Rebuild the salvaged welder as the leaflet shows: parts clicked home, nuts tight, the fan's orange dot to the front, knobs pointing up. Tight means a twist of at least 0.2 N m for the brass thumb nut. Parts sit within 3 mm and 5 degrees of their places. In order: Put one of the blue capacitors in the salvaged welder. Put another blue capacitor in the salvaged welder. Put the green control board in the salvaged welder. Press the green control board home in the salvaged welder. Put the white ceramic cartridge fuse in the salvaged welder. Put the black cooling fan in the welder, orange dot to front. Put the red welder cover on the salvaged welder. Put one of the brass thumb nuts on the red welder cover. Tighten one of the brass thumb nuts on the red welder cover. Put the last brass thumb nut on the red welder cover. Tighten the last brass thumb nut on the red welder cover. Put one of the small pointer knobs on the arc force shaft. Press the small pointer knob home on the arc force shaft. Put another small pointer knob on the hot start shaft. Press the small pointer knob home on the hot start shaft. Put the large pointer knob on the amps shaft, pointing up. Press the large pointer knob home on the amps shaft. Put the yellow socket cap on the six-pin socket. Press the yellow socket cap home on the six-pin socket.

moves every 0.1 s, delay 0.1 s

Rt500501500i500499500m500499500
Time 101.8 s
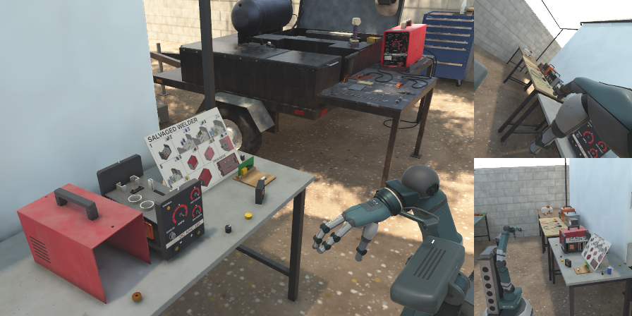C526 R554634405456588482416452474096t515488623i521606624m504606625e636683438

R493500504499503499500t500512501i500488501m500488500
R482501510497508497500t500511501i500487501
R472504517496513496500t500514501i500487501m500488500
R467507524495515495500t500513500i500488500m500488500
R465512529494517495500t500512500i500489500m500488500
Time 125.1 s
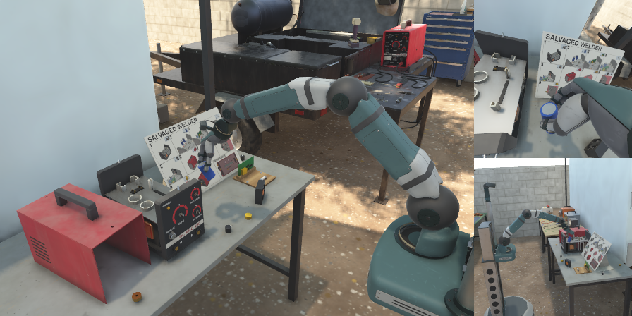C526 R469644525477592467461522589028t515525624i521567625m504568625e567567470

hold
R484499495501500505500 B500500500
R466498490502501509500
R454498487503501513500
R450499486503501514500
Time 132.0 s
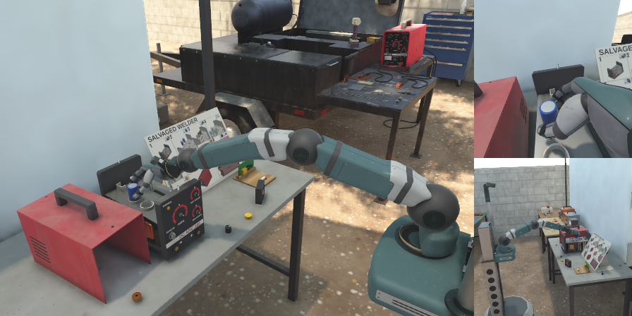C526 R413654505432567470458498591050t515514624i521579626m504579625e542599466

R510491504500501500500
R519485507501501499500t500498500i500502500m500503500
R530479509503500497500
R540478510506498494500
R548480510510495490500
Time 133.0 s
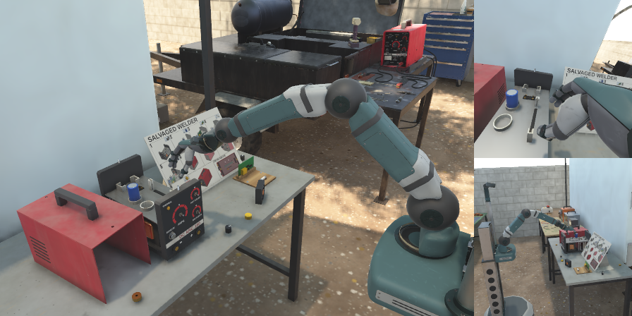C526 R451639514453587483446487583054t515513624i521581626m504581625e564566464

R555484509510492486500
R555484509510491485500
R555485509510491485500
R556485510509491486500
R557484510509491486500
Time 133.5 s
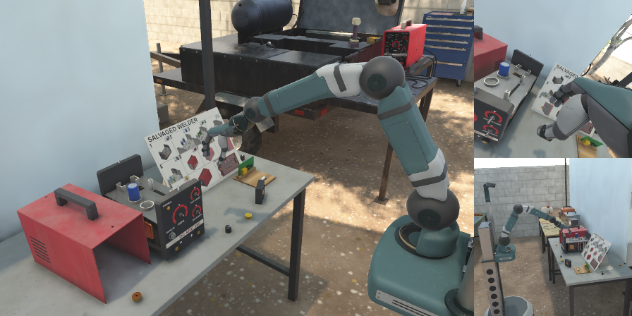C526 R481631519477597495431488571054t515513624i521581626m504581625e582553459

R557484510508491485500
R557484510507491485500
R557485511506491485500
R558485511506491485500
R559484511506491486500
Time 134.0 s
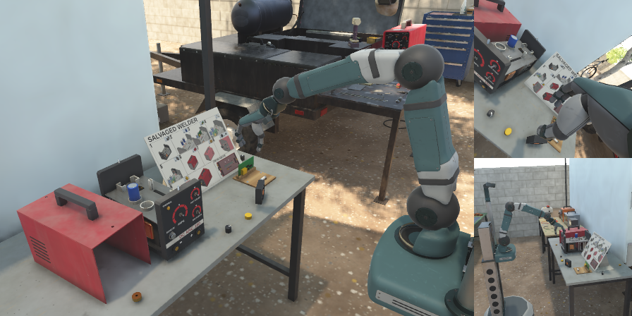C526 R508624523499600506420496559054t515513624i521581626m504581625e599546452

R560484511505492486500
R558485511503492486500
R554486511503493487500
R548488510502494488500
R540490509501495490500
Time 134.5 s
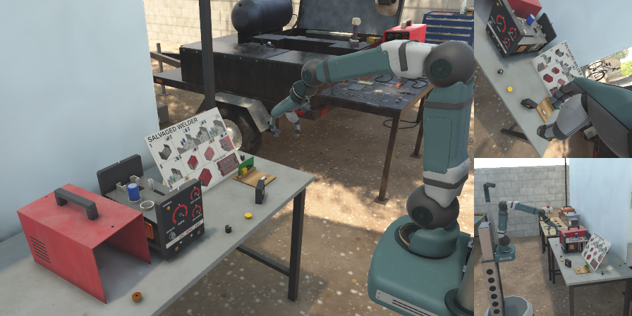C526 R541616528523596516412513546054t515513624i521581626m504581625e611543444

R527493507501496493500
R514496505
hold
hold
hold
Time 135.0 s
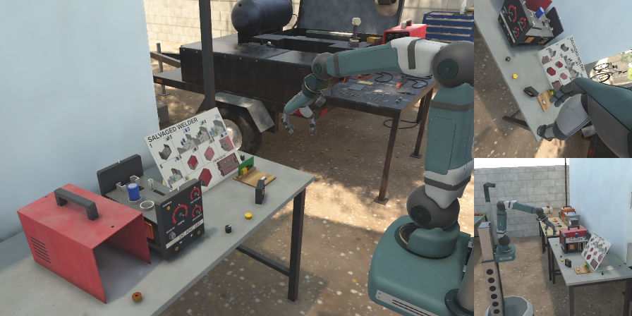C526 R551613530529594519412519543054t515513624i521581626m504581625e614542441

B500500503
B500500511
R500500500 B500500524
B500500539
R499500499 B500500551
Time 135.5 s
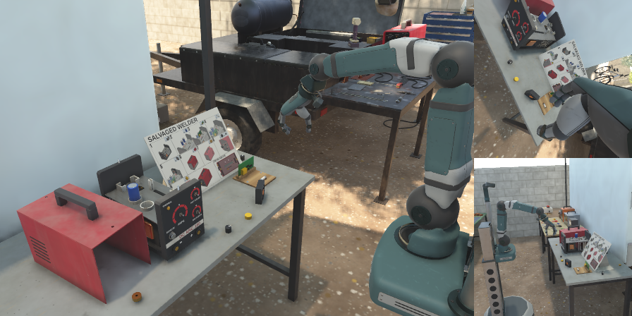C526 R546613527528594520410519538054t515513624i521581626m504581625e614542441

B500500561
B500500568
B500500574
R500500499 B500500577
B500500577
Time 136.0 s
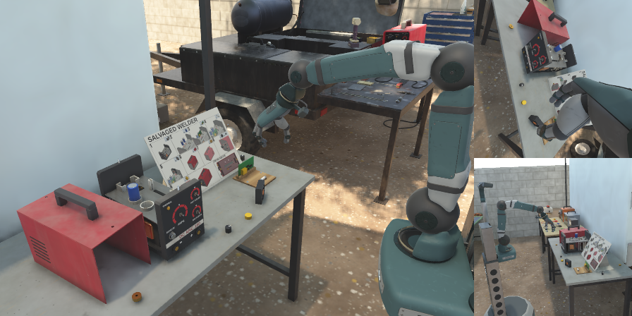C526 R527613507523594525404519518054t515513624i521581626m504581625e611542437

B500500574
B500500568
B500500560
B500500550
R500500501 B500500539
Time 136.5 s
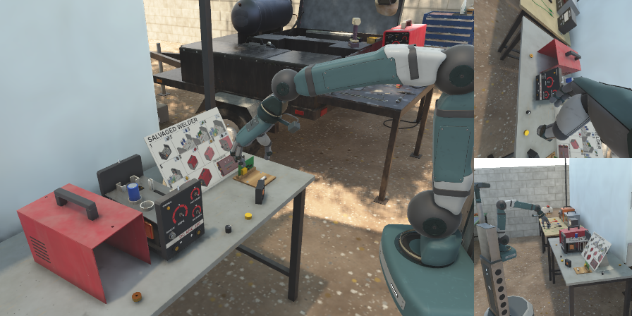C526 R509613475515594531402519491054t515513624i521581626m504581625e610542432

B500500526
B500500512
R500500501 B503500503
B509500499
R499500500 B517500499
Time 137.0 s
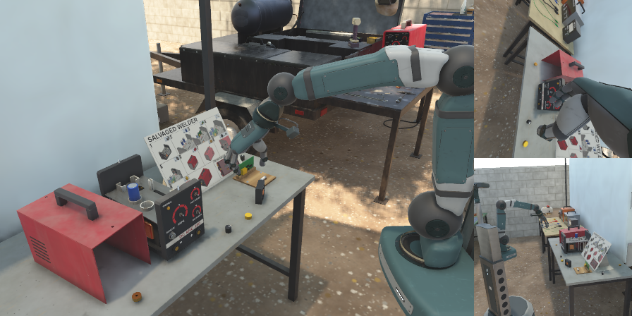C526 R506613467513594532403519485054t515513624i521581626m504581625e609542430

B524500500
B531500500
B538500500
B545500500
B551500500
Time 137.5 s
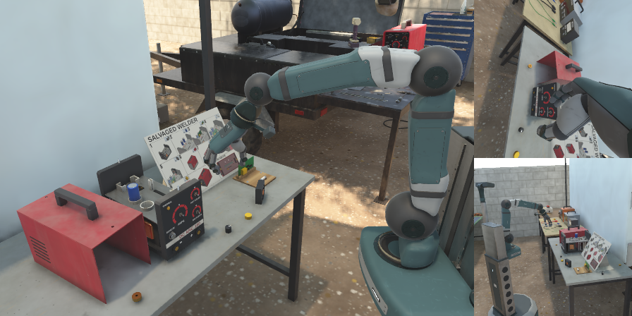C526 R491613467513594532403519485054t515513624i521581626m504581625e596542430

B556500500
B560500500
B565500500
B568500499
B571500499
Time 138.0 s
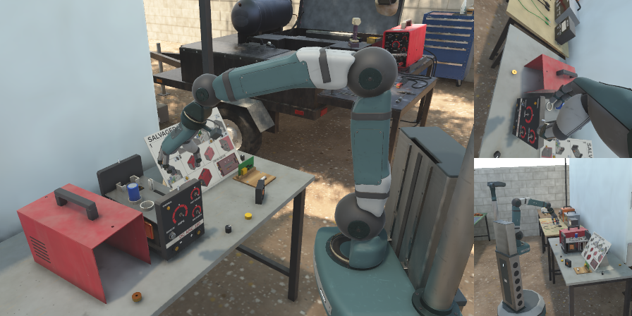C526 R459613468513594532403519485054t515513624i521581626m504581625e565542431

B572500500
B573500500
B574500500
B574500500
B572500500
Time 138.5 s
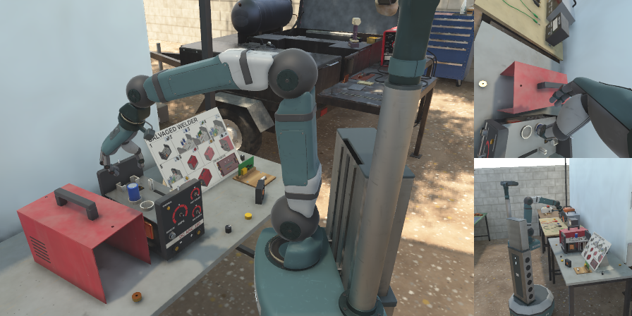C526 R420613468513594532403519485054t515513624i521581626m504581625e527542431

B570500499
B567500499
B563500500
B559500500
B554500500
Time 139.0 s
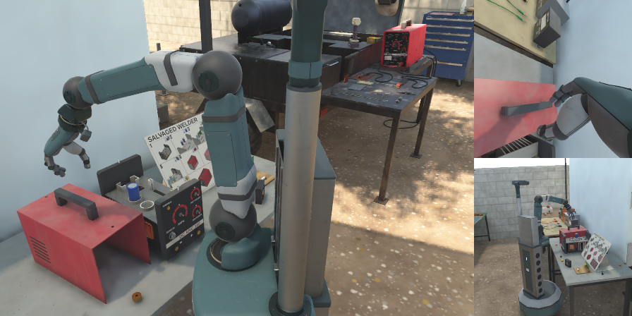C526 R387613468514594532403519485054t515513624i521581626m504581625e490542431

B548500500
B542500500
B536500500
B529500500
B521500500
